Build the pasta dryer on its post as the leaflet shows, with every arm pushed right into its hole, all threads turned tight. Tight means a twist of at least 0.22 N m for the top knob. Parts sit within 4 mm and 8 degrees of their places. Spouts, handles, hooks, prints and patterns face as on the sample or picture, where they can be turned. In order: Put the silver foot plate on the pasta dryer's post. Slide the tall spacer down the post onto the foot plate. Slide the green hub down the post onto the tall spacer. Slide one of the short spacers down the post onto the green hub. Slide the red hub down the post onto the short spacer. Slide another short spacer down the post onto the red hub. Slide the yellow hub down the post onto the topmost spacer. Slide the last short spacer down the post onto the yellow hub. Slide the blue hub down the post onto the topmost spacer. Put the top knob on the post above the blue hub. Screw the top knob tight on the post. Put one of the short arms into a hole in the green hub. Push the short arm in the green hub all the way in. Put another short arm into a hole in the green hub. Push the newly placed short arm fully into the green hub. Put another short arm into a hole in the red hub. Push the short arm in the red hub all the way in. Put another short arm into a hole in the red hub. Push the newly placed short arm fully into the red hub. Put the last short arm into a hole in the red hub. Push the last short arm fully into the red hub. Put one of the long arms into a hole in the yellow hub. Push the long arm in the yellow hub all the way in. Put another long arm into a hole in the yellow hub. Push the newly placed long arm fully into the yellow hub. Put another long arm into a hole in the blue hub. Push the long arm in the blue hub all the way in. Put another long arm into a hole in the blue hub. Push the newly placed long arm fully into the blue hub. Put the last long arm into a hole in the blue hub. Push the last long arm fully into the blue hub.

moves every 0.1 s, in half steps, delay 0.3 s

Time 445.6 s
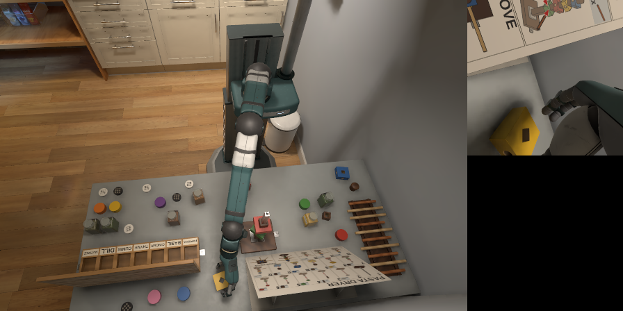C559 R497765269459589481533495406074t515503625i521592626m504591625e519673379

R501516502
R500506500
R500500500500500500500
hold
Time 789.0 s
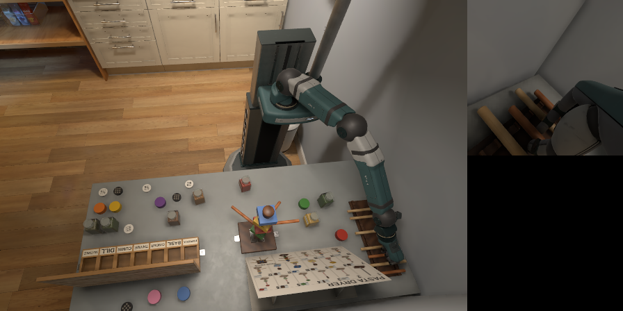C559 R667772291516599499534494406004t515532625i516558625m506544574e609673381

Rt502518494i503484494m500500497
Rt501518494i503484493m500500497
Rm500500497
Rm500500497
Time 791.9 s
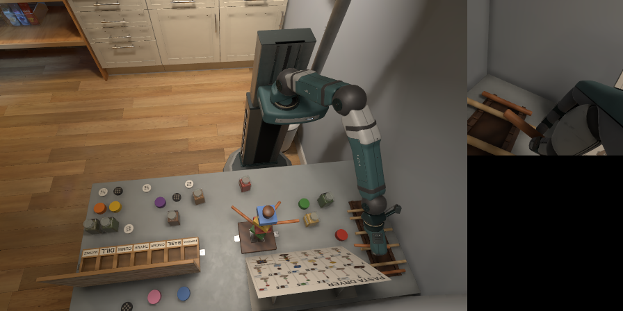C559 R642747295533594506494508401000t515535624i516556625m507545563e595644386

R428454513513534489500
R428454513510534488500
R428454513510534488500
R428454513510536488500
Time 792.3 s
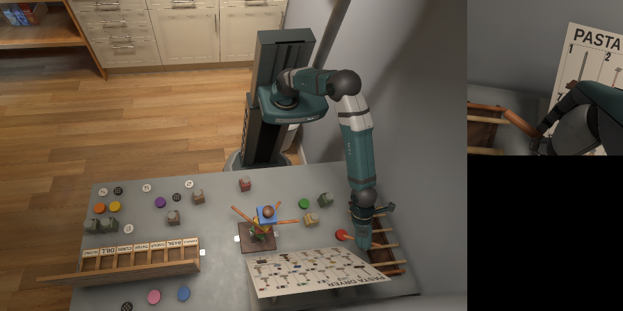C559 R627738298543590504472518406000t515535624i516556625m507545563e587634391

R428456513511536489500
R430456514511534489500
R430454514510534488500
R428454515508536488500
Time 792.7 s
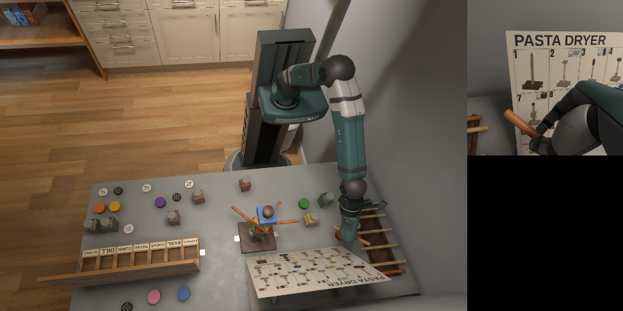C559 R613728301552585499451528417000t515535624i516556625m507545563e580626398

R430456514508536488500
R430456514508536488500
R430456514508536488500
R430456514508536488500
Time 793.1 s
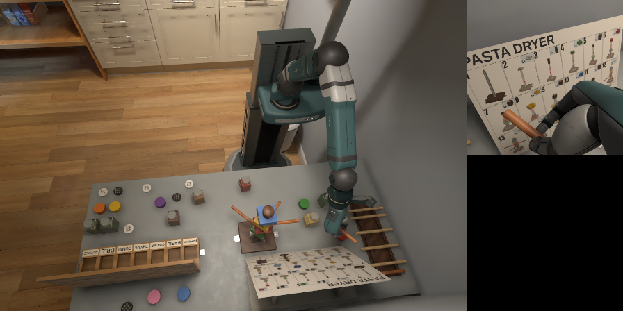C559 R599718303558581490435538434000t515535624i516556625m507545563e574620404

R432456513509534490500
R432456513507536491500
R433456515506536489500
R433456515506536489500
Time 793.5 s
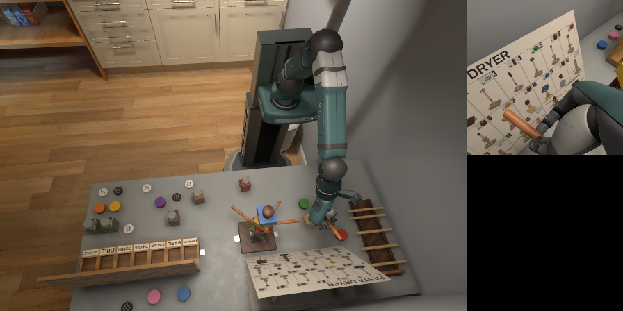C559 R586709306561577479424547455000t515535624i516556625m507545563e570615411

R435456514506536489500
R434458513506536489500
R434456513505536490500
R433456515505536490500
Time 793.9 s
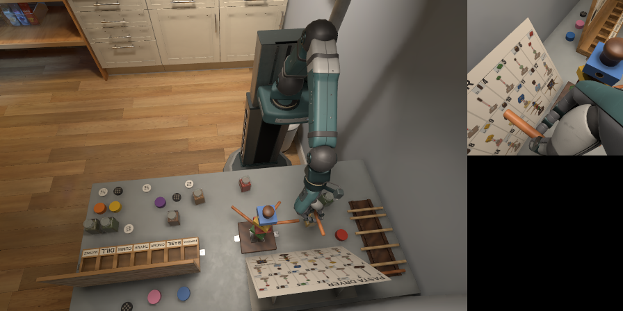C559 R572700308560573467420555477000t515535624i516556625m507545563e566612417

R433456515506536489500
R435456514507536491500
R436456512505536490500
R435456514505538490500
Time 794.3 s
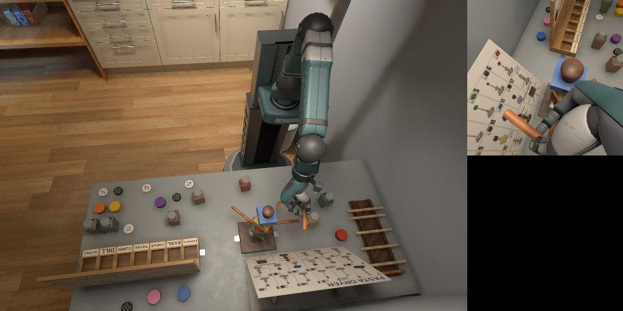C559 R559691311555570455421561501000t515535624i516556625m507545563e563610422

R435456514505538490500
R437456514505538492500
R436458512503536492500
R436464512503536492500
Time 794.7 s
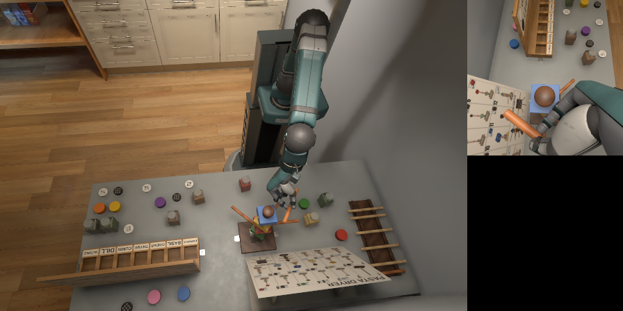C559 R546682313546569444429566523000t515535624i516556625m507545563e561609424

R438472511503538492500
R439486508505538492500
R439498504503538492500
R441516501503538492500
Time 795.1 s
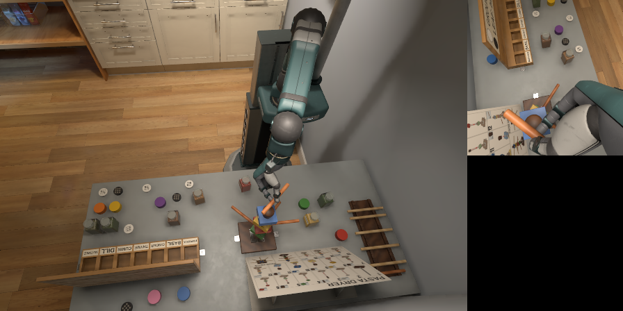C559 R532673315534568435442570542000t515535624i516556625m507545563e559610425

R442534499503538492500
R444560494503536492500
R448580488502536493500
R451594485502536493500
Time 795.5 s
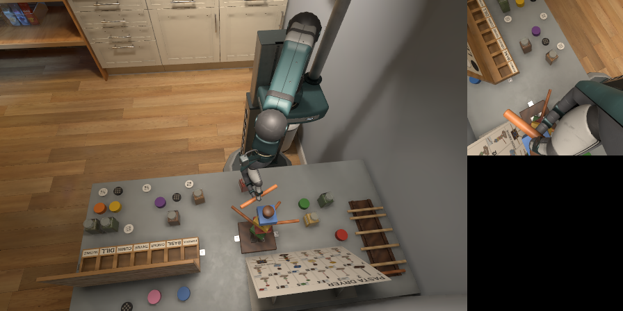C559 R520672316520568429460571557000t515535624i516556625m507545563e555611421

R454598486502534493500
R458602486502532493500
R465604486500530496500t505517494
R476608488499524496500
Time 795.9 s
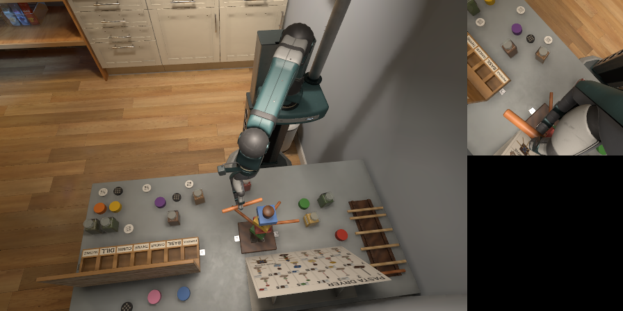C559 R508687314505569427480572567000t515535624i516556625m507545563e550616414

R489608489497516499500
R505602492496508500500
R517592494494502502500
R518572497494500502500
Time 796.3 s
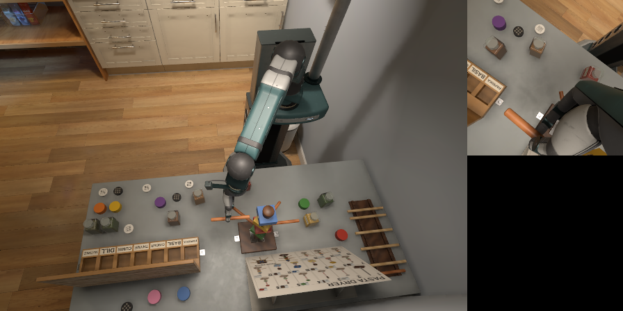C559 R501706311494569428496572569000t515535624i516556625m507545563e544623404

R515548499
R506524500498500501500
hold
R500500500
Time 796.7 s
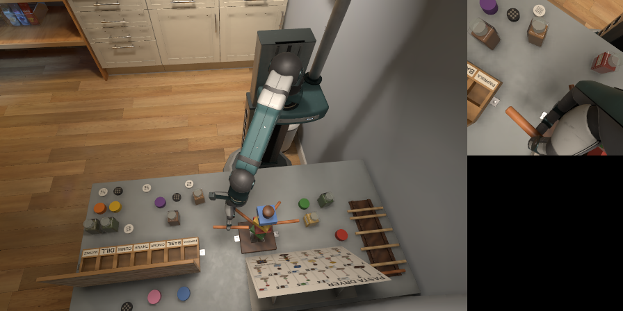C559 R503728309490567426500574567000t517535624i516556625m507545563e543628399

hold
R502500499498498501500
R505500502493492505500
R508502505488488509500
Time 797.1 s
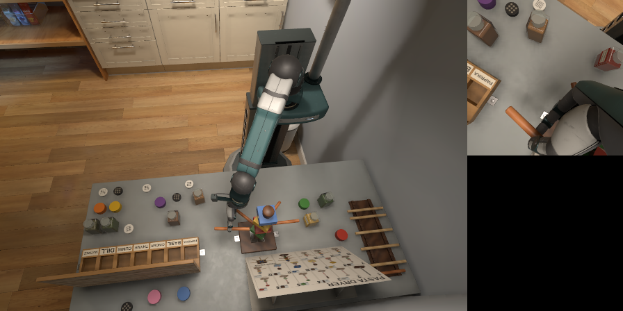C559 R504731309490566425499575566000t517535624i516556625m507545563e543629398

R508502505483486511500
R510504505483486513500
R510502505483486513500
R510502505485486512500
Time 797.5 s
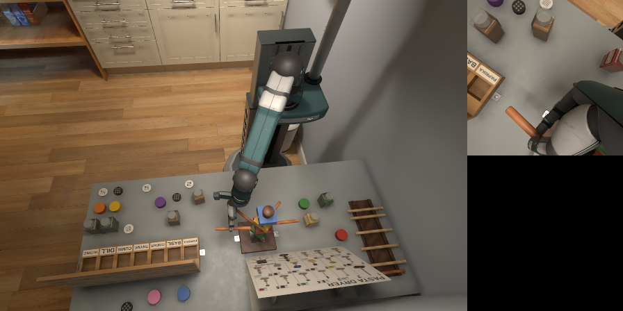C559 R505731310492561421493578562000t517535624i516556625m507545563e544627399

R513502506488490509500t502517494
R516502502493496503500
R511502502
hold
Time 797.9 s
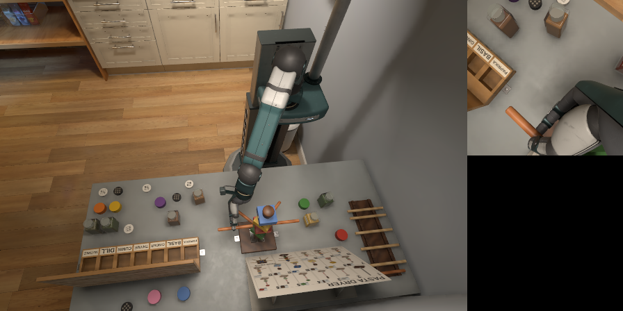C559 R507731310495551414480584551000t517535624i516556625m507545563e545624402

Rt500512496i502489496
hold
Rt497499502i499502503m500499512
Rt498500502i500501502
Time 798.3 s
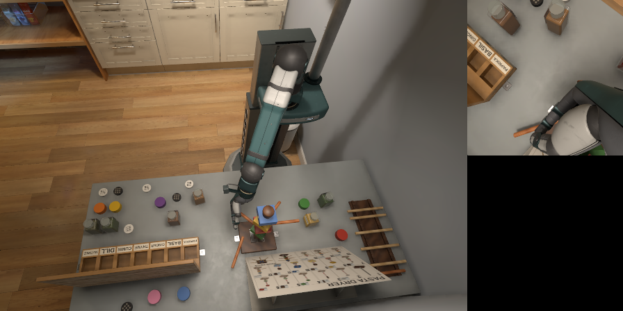C559 R509731310495549413479585549000t518541623i517551623m507545563e546623403

Rt498502501i500499501
Rt500503499i501495499
Rt501511496i502487496m500500498
Rt501515495i502484494m500500497
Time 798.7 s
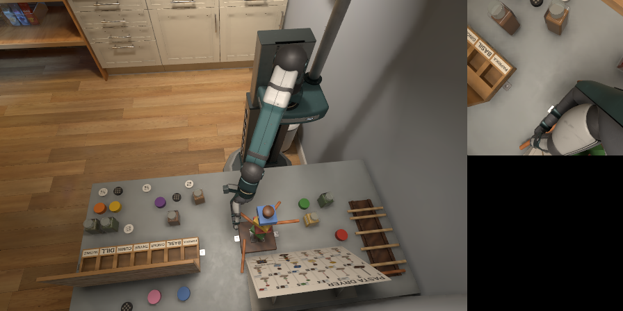C559 R509731310495549413479585549000t515540625i517553626m507543573e546623403

Rt501512496i502489496
R498500501500500500500t501504498i501499499m500499500
Rt500493499i499513502m500500502
Rt500488499i498517501m500500503
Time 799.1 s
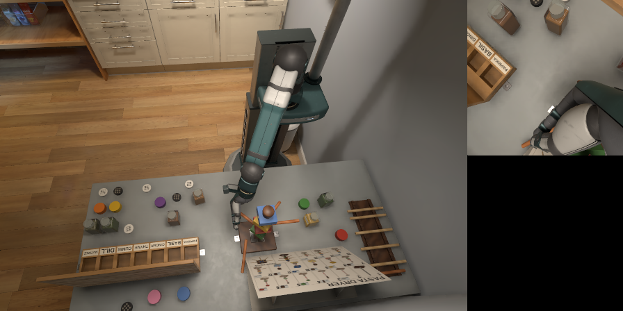C559 R509731310495549413479585549000t515540625i517549625m507544572e546623403

hold
Rt500493500i499511499
Ri500503499
Ri499500499
Rt500500501
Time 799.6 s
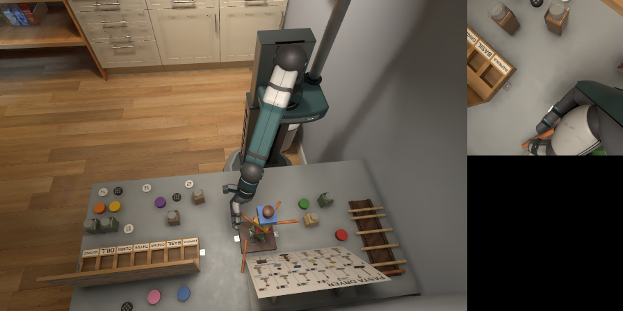C559 R509732311495549413479585549007t515531624i516562627m507544574e546623403

hold
Rt500501500
R495498504500502500500
R482490514500504500500
R466486517500508500500
R449488511500510500500
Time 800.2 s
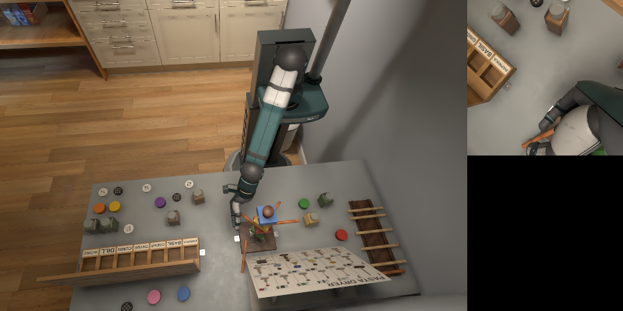C559 R509732311495549413479585549011t515528625i515565625m507544575e546623403

R436494501500510500500
R432500496502510499500
R442494501506508498500
R471484513515500494500
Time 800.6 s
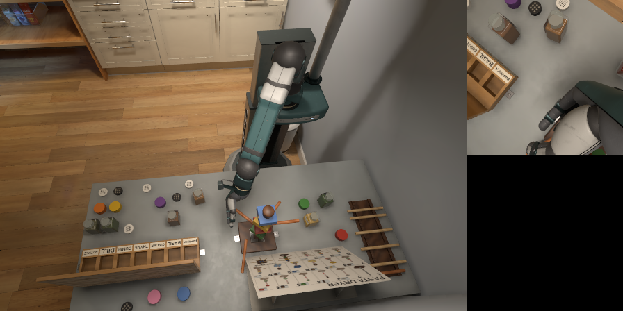C559 R502729313491549413481585550010t515529624i515565625m507544575e544623405

R499474524524494491500
R520470529530490489500
R526472524531486486500
R523478510531484486500
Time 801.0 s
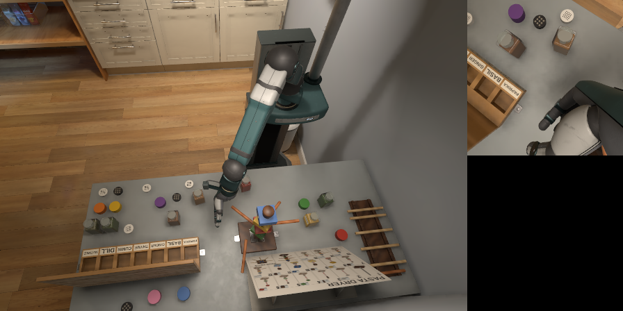C559 R491728314488554417485582555010t515529624i515565625m507544575e540625404

R513484491531484486500
R504492471532484483500
R496498456530484484500
R491502448528486485500
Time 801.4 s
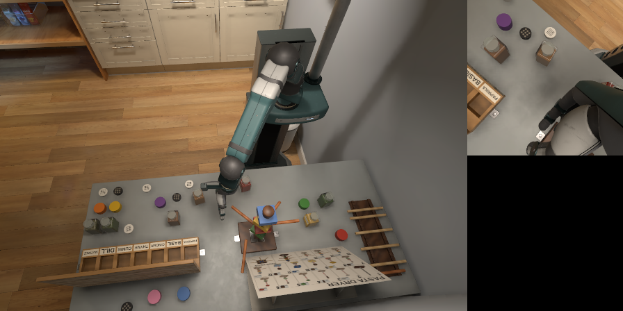C559 R496723319501571429486570570010t515529624i515565625m507544575e541624405

R489504450523488487500
R491504461517492489500
R495502476510494494500
hold
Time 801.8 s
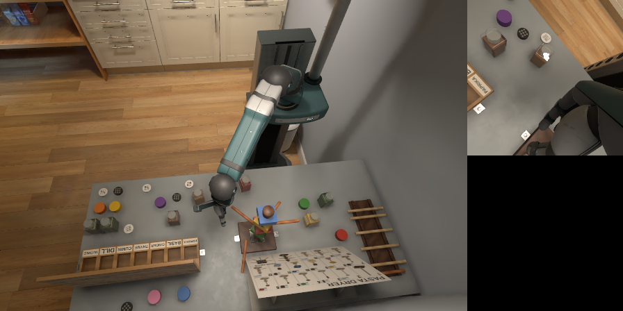C559 R497722313514582445485557581010t515529624i515565625m507544575e535638392

hold
hold
R497500499500500500500
R499500498
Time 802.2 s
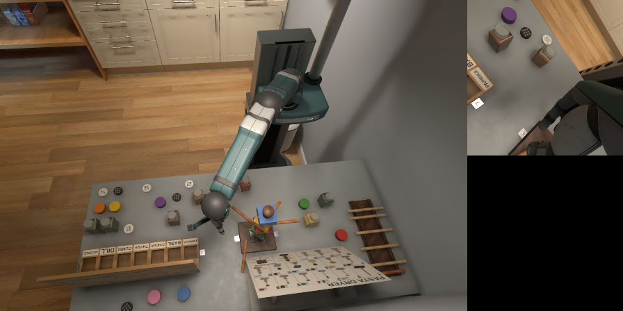C559 R496723307523587456484548586010t515529624i515565625m507544575e532652385

R500500500 B493500498
B480500496
B469500493
B468500493
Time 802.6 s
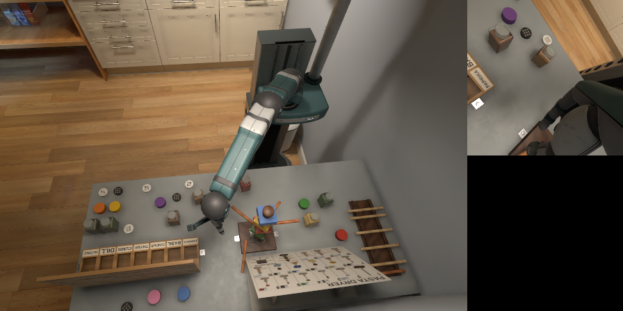C559 R495723306523587456484548586010t515529624i515565625m507544575e532652385

B479500495
B492500496
B500500493
B501500486
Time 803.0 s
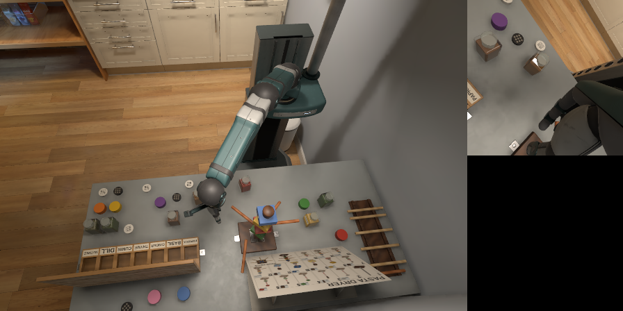C559 R492723318522587455485548586010t515529624i515565625m507544575e530652395

B501500479
R497498503 B500500471
B500500465
B500500458
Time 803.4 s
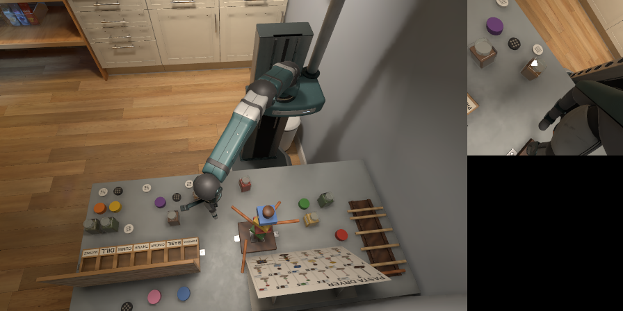C559 R488723321521587455487548587010t515529624i515565625m507544575e528652398

B500500452
R498500501 B500500445
B500500439
B500500434
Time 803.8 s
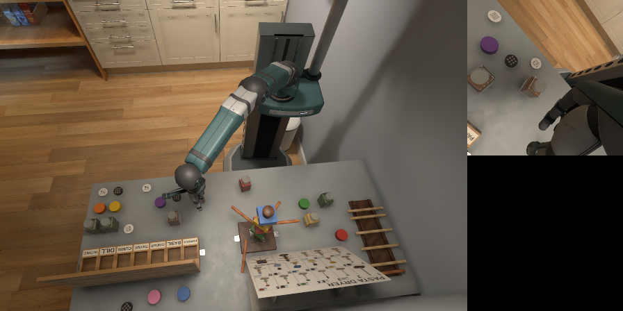C559 R473723329517587453495548587010t515529624i515565625m507544575e520652402

B500500430
B500500426
B500500422
R498500501 B500500417
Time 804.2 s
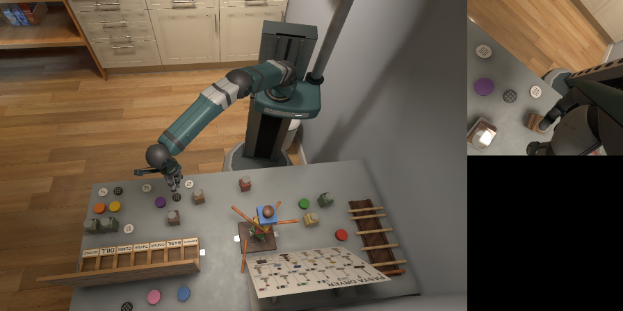C559 R449723347509587451510548587010t515529624i515565625m507544575e507652410

B500500415
B500500413
B500500412
R501500502500502500500 B500500410
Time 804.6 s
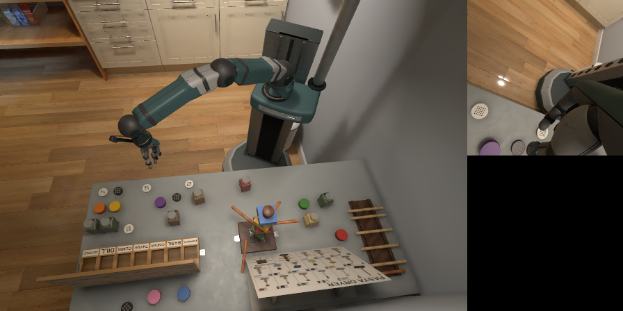C559 R422723375498587450529548583010t515529624i515565625m507544575e493652424

B500500410
B500500411
B500500411
B500500412
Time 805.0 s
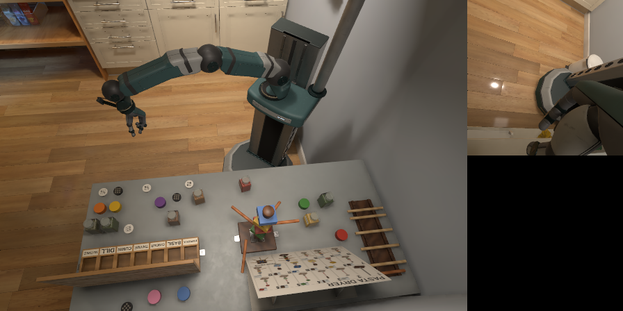C559 R400723414485587453549548573010t515529624i515565625m507544575e481652444

B500500414
B500500417
B500500420
R501500497 B500500424
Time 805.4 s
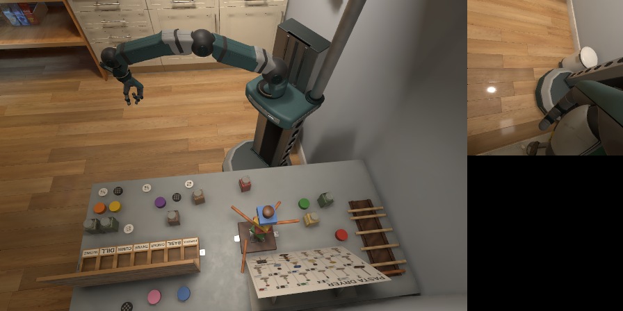C559 R389723457473587458566548558010t515529624i515565625m507544575e475652466

B500500429
B500500433
R499498498 B500500437
B500500443
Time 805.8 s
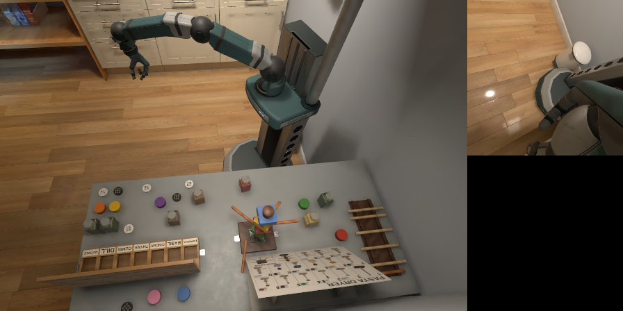C559 R389723498465587465577548541010t515529624i515565625m507544575e474652486

B500500449
B500500456
R499500498 B500500463
B500500469
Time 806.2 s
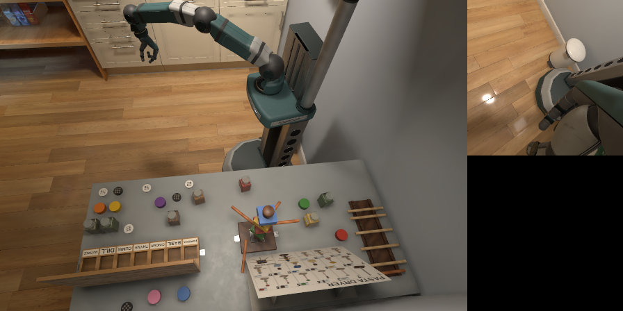C559 R395723529459587472584548526010t515529624i515565625m507544575e477652502

R499500498500498500500 B500500476
R499500498 B500500483
R499500496 B500500491
B503500497
